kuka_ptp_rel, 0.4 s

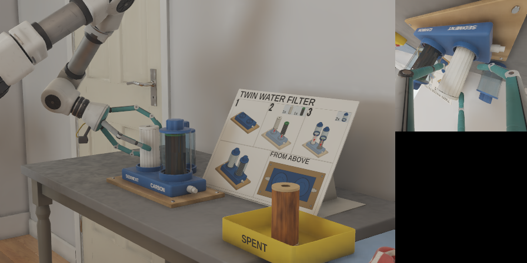R joints 133 14 -135 131 -116 97 -113, 523 -225 119, 67 -57 -47, 67 74 6, 97, tips 0 -58 199, 46 27 199, -46 27 199. Torso joints 249. Camera -491 -1642 444, 64 75 -17, 76 -65 -1

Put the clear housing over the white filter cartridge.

PTP_REL {A1 1.69, A2 -0.50, A3 2.37, A4 1.39, A5 2.98, A6 1.23, A7 0.15}
GRIP(95.5)
SET_thumb({thumb_x 0.0, thumb_y 2.1, thumb_z -0.1})
SET_index({index_x 0.6, index_y -0.1, index_z 1.0})
